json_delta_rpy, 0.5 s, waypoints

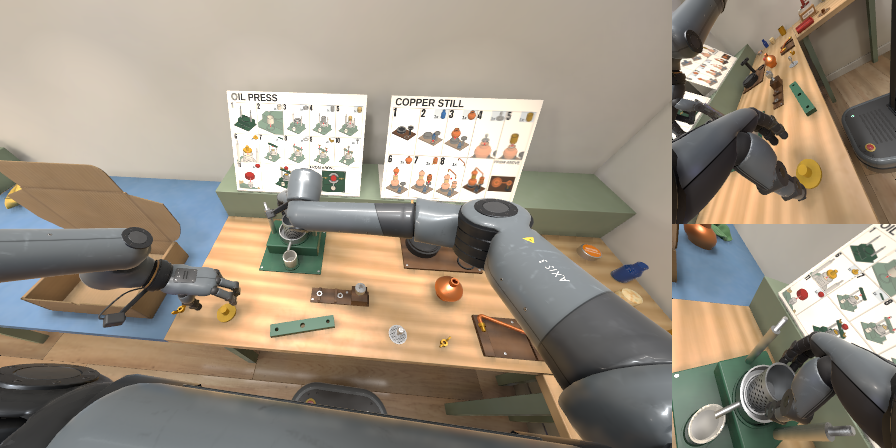R 572 199 129, 0 0 -100, 79 62 0, 57, tips 17 10 124, 27 84 125, 6 83 124, -14 43 56. L 309 337 89, 0 -1 -100, -35 94 -1, 71, tips 17 -4 126, 28 -90 125, 6 -92 125, -13 -40 67. Base. Camera 127 9 645, 65 7 -76, 12 -99 0

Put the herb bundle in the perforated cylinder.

{"right": {"position": {"x": -1.3, "y": -11.3, "z": 67.5}, "rotation": {"roll": 0.2, "pitch": -0.2, "yaw": -0.3}, "grip": 0.94, "thumb": {"thumb_x": 0.0, "thumb_y": -17.0, "thumb_z": 0.0}, "index": {"index_x": 1.2, "index_y": 16.4, "index_z": 0.0}, "middle": {"middle_x": 0.0, "middle_y": 18.2, "middle_z": 0.1}, "ring": {"ring_x": 0.1, "ring_y": -1.9, "ring_z": 7.1}}, "left": {"position": {"x": -0.7, "y": 0.6, "z": -3.7}, "grip": 0.55, "thumb": {"thumb_x": -0.7, "thumb_y": -4.5, "thumb_z": -1.7}, "index": {"index_x": -0.6, "index_y": 11.1, "index_z": -0.2}, "middle": {"middle_x": 0.0, "middle_y": 12.4, "middle_z": 0.0}, "ring": {"ring_x": -0.2, "ring_y": 0.0, "ring_z": 0.1}}}
